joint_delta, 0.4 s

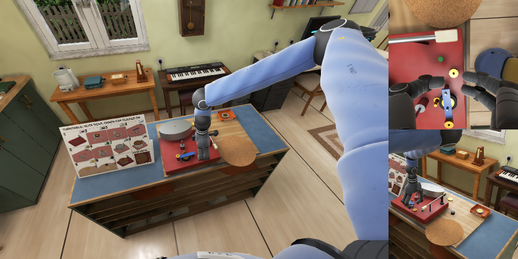R joints 99 28 -123 114 -61 -5 -10, 647 -113 961, 0 -1 -100, -100 -5 0, 32, tips 0 -28 158, 15 27 160, -15 27 160. Torso joints 870. Base. Head -7 46. Camera 138 -15 1687, 69 -8 -72, -12 -99 0

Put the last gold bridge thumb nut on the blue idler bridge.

R498499491498510497410499t500500500i500500500m500500500 B500500500
